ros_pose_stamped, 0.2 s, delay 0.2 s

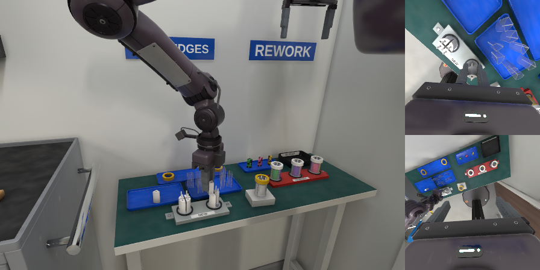R 443 30 496, 0 0 -100, 0 -100 0, 110. L 348 302 76, 0 0 -100, 85 -53 1, 21. Base. Camera -216 367 439, 94 -8 -34, -8 -100 2
right_pose: {position: {x: 0.4432, y: 0.0297, z: 0.4961}, orientation: {x: 1.000, y: 0.000, z: -0.001, w: 0.001}}
right_gripper: {position: 0.1100}
left_pose: {position: {x: 0.3482, y: 0.3017, z: 0.0759}, orientation: {x: 0.873, y: 0.487, z: 0.001, w: 0.003}}
left_gripper: {position: 0.0207}
base: {forward: 0.0000, left: 0.0000, turn_left: 0.000}

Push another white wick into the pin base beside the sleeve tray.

right_pose: {position: {x: 0.4430, y: 0.0297, z: 0.4961}, orientation: {x: 1.000, y: 0.000, z: -0.001, w: 0.001}}
left_pose: {position: {x: 0.3483, y: 0.3023, z: 0.0665}, orientation: {x: 0.874, y: 0.487, z: 0.002, w: 0.002}}
left_gripper: {position: 0.0194}
